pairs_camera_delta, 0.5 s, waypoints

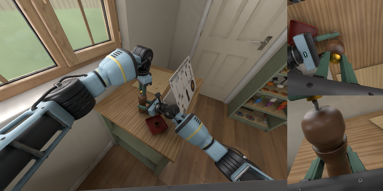R -11 56 643, -77 -13 62, 58 -56 59, 46. L -6 -26 561, -1 72 69, -50 -60 63, 23. Base. Camera 566, 0 -72 -69

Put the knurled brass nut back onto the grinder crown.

R: position x=+0 y=+0 z=+0 rotation rx=-0.1 ry=+0.1 rz=-0.1 grip=-10 | L: position x=+0 y=+7 z=+6 rotation rx=-0.6 ry=+25.2 rz=+24.1 grip=-23 | base forward=+0 left=+0 turn_left=+0.0
